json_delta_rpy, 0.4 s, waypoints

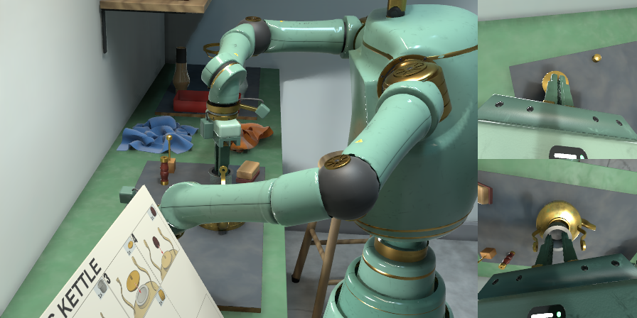R 438 97 135, 0 -1 -100, -35 94 -1, 18. L 599 333 41, 59 -29 -75, -44 -90 0, 3. Base. Camera 360 1313 681, 3 -92 -39, -100 -5 4

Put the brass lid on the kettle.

{"right": {"position": {"x": -0.4, "y": 2.6, "z": -4.5}, "grip": 0.23}, "left": {"position": {"x": -0.1, "y": -0.1, "z": 0.2}, "grip": 0.00}, "base": {"forward": 0.1, "left": -0.1, "turn_left": 0.0}}
